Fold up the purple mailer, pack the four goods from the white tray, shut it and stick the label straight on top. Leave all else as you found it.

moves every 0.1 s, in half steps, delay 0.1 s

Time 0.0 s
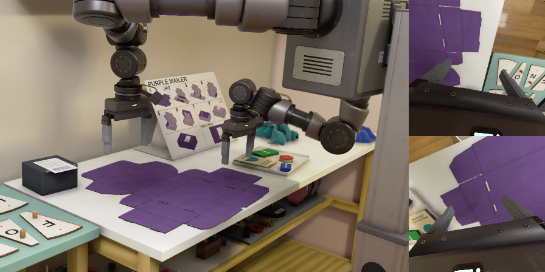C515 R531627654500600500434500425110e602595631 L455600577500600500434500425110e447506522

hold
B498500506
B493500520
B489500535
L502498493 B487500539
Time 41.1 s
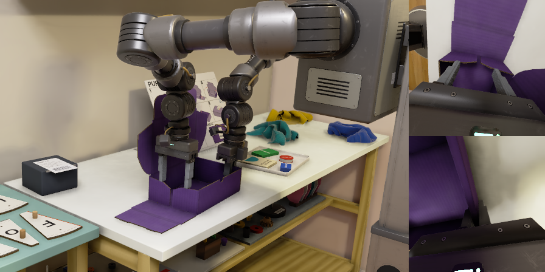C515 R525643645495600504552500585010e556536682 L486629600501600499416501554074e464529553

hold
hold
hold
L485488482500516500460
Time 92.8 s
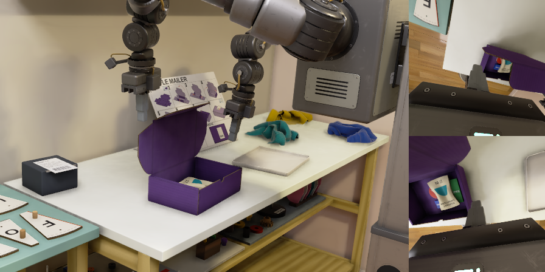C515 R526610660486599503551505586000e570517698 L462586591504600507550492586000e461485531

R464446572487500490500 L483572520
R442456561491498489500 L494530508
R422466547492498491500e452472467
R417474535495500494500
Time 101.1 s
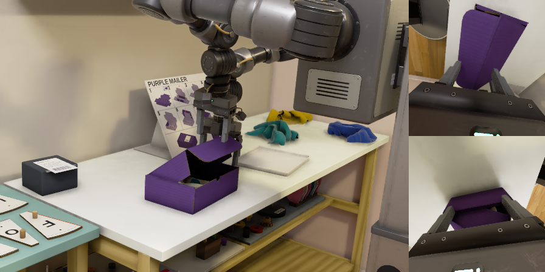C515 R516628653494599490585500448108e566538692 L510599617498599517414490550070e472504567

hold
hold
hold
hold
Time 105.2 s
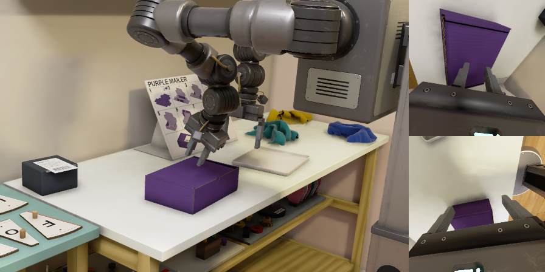C515 R535614662494599491585501448108e582525705 L495615614471586542426452547036e467519561

R559476524 L380498480526514522500e447540320
R526488510 L381494482526514522500e469558315
R506498501 L378492482528516524500e491572323
L371496480530516524500e507572346
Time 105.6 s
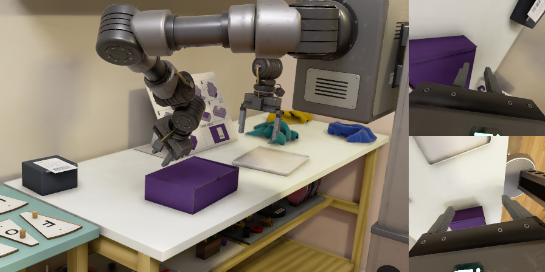C515 R547609667494599491585500448108e594521711 L471615610465573558438435544036e457526528

L371496480530516524500e517562382
L375494481528516524500
L379492483528516524500
L382494486528516524500
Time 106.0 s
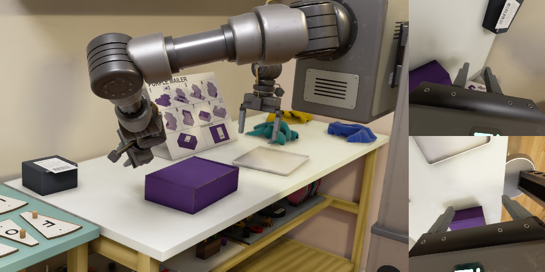C515 R547609666495599491585500448108e594521711 L443614605461553575456417536036e460539501

L380506488526516522500
L386520494524514519500
L407552510516510513500e519572557
L434574527509506508500e526584582
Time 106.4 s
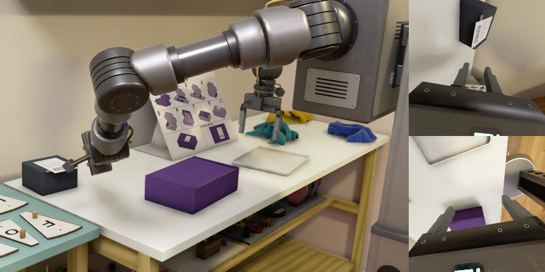C515 R547609666495599491585500448108e594521711 L423615603463536586470408526036e462545501

L466560528
hold
hold
hold
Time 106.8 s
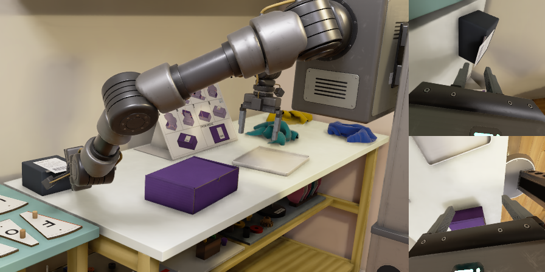C515 R547610667495599491585500448108e594521711 L414625607464531588475406523036e465557513

hold
hold
hold
R503500500 L504500502
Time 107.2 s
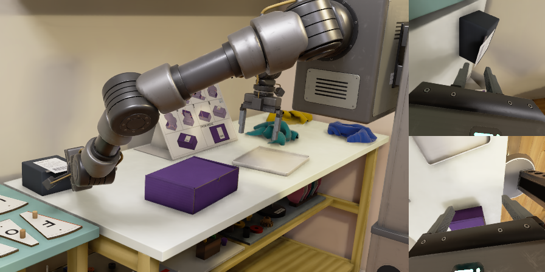C515 R547610667495599491585500448108e594521711 L414625606464531588474406523036e465557513

R503500500
hold
L502500499
hold
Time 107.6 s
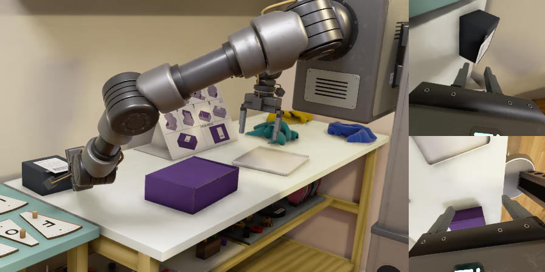C515 R547610667495599491585500448108e594522711 L414625606464531588474406523036e465557512

hold
L481506518
L463510533
L459508539
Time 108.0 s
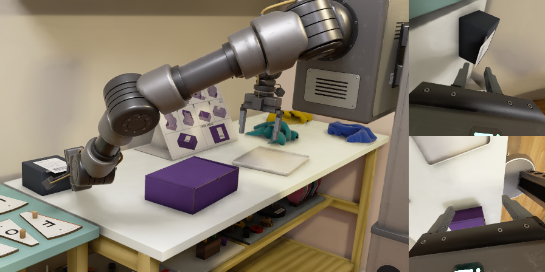C515 R547610666495599491585500448108e594522711 L411626609464531588474406523036e467559517

L469506528
L485502513
hold
hold
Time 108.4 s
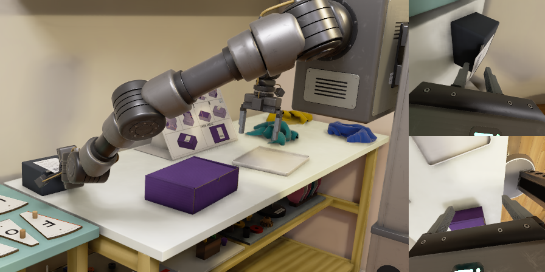C515 R547610667495599491585500448108e594522711 L407627613464531588474406523036e468562523

L500498500500500500465
hold
hold
hold
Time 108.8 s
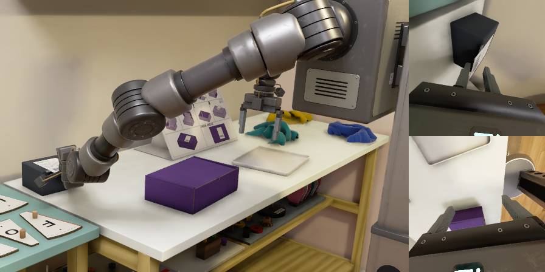C515 R547610667495599491585500448108e594522711 L407627613464531588474406523016e468562523

hold
hold
hold
hold
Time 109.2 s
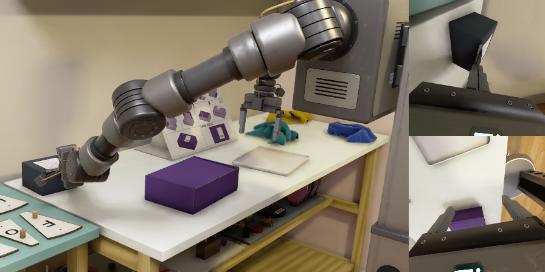C515 R547610667495599491585500448108e594522711 L407626613464531588475406523000e468562523

hold
hold
L502458499
L504416499
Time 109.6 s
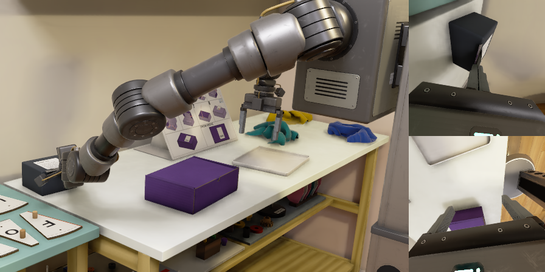C515 R547610667495599491585500448108e594522711 L407625613464531588475406523000e467560522

L523390499502498499500
L548406502e467410447
L579438507500496500500e480438457
L601476512499496498500e493474472
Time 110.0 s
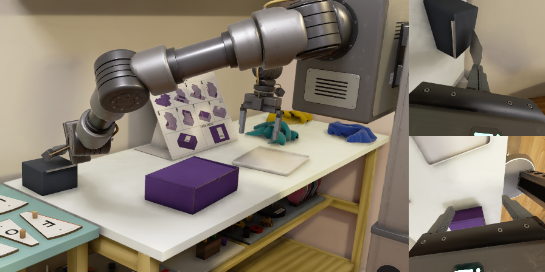C515 R547610667495599491585500448108e594522711 L413607613463531588474406522000e461545512

L615502514499496498500e502502480
L617504512500496500500e505514493
L618506511500494500500e508526501
L618506511500494500500e510534509
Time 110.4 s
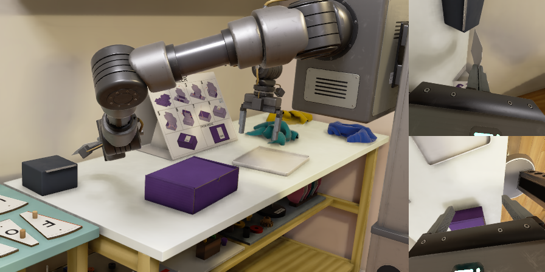C515 R547610667495599491585500448108e594521711 L435607616460532586473406522000e460543508

L618506511502494499500e514542517
L617506512e518550524
L615506514501496502500e524558529
L617506512501494502500e532570538
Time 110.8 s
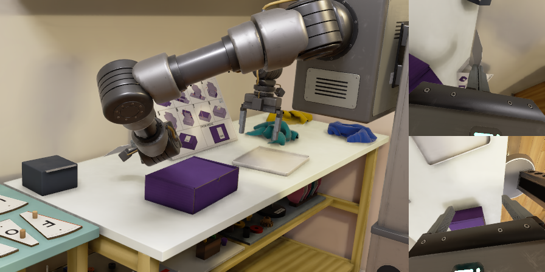C515 R547610667495599491585500448108e594522711 L461608619456532584472406521000e464553512

L617506512500494500500
L618506511500494500500
L617506512500494500500e574608542
L615506511501494502500e603626527
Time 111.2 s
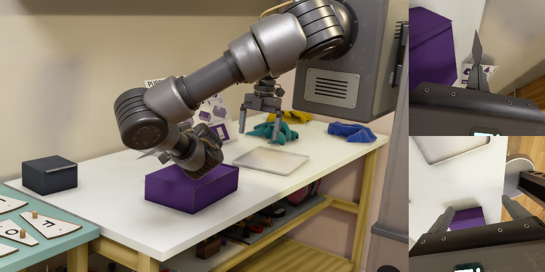C515 R547610667495599491585500448108e594521711 L481609621453532582471406520000e470565519

L615506511501494502500e630636512
L610504510501494502500e643628503
L569502505e602580501
L530500501
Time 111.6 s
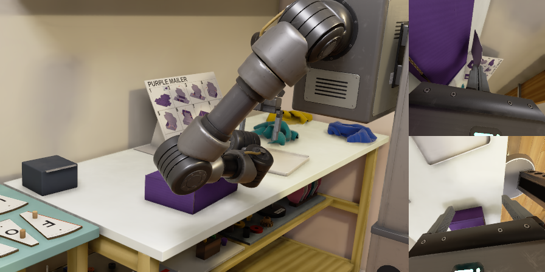C515 R547610667495599491585500448108e594522711 L504610623450532581470406519000e498593522

hold
hold
hold
hold
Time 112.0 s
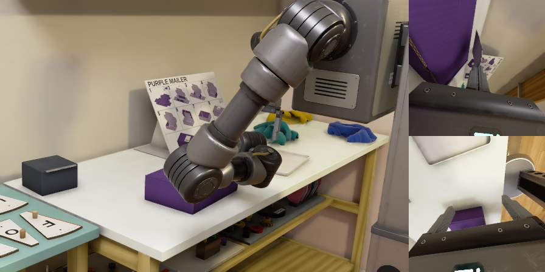C515 R547610667495599491585500448108e594522711 L504610623450531581471406518000e498594522

L503500500
L503498500
L502498499
hold
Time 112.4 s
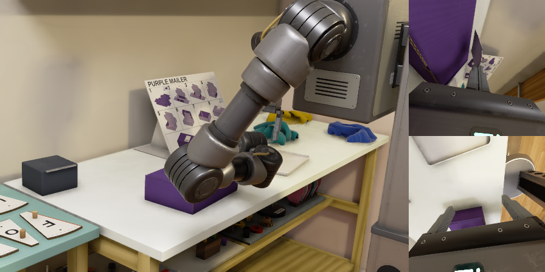C515 R547610667495599491585500448108e594522711 L505610623450531581471406518000e499594522

hold
hold
R463506474500500500460 L502520499500498500500e518512490
R422514450500500500460 L503538497500496500500e533522480
R397518432501500502460 L508548494e542526473
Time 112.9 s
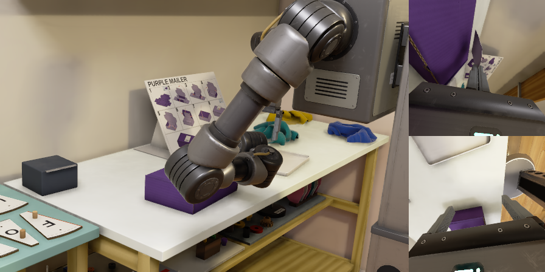C515 R543611664494599491585500448108e586523707 L505612623449532580471406518000e502596520

R394518432501502502460 L508544491500498500500e539520472
R398518434501502502460 L512540490e529516479
R401518434501502502460 L515536493
R402518436500500503460 L510524497
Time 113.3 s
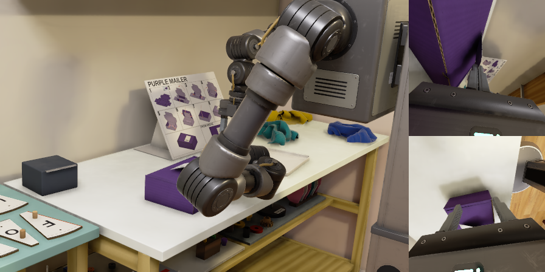C515 R525614652494599492585500447064e570525698 L506620621448531579470406518000e507599517

R399516435500500503468
R398518434
R401522434503502503500
R417540447e440520412
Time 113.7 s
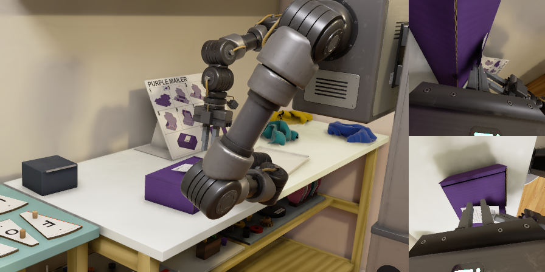C515 R505617639494599491585501447018e554529682 L508623621448531579471406518000e508600516

R436558460
R465558480
R486542493
R500522503
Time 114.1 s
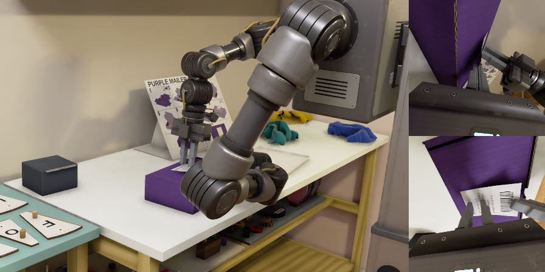C515 R492627630493599492585502447018e544534666 L507623621448531580471406518000e508600516

hold
hold
hold
hold
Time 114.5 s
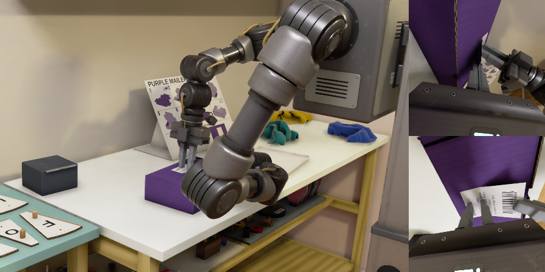C515 R492628630493599492585502447018e544535665 L507623621448532579471406518000e508600516

L500498500500502500512
hold
hold
hold
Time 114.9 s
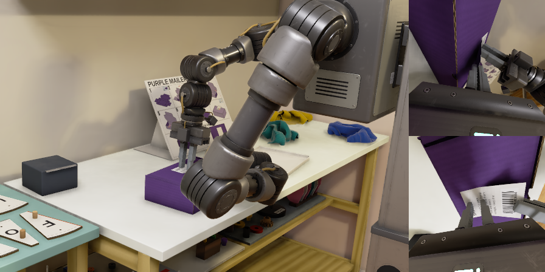C515 R492628630492599493584503447018e544535665 L507623621448532579471406519012e508599516

hold
hold
L511500494e519510489
L533496480e551524471
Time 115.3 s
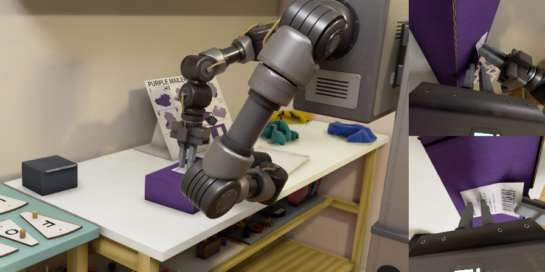C515 R492628630492599493584503447018e544535665 L508622621448532580471406518012e509600515

L537490457500500500538e559524446
L512482430e542510416
R503504500 L485478413e512492402
R506486501 L477476407e490480404
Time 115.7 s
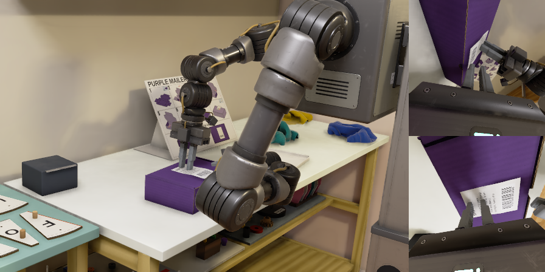C515 R492628630492599493584503447018e544535665 L513620611448532579471406519025e517602501

R527476485 L479476409e478470411
R563476463 L481474409e477464413
R577492455 L483474408e476458411
R557512468 L483476408e477452413
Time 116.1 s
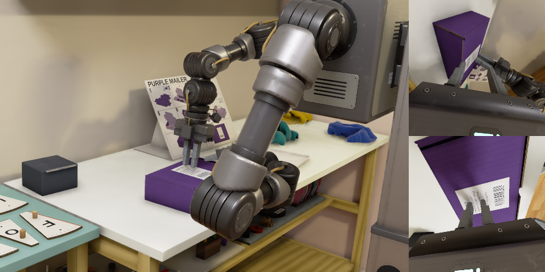C515 R497625627492599493584503447018e545534669 L509616595449532580470406519050e514598487

R527526485 L484482428e482458432
R507532496 L488492463
R501526502 L495498491
R501514502
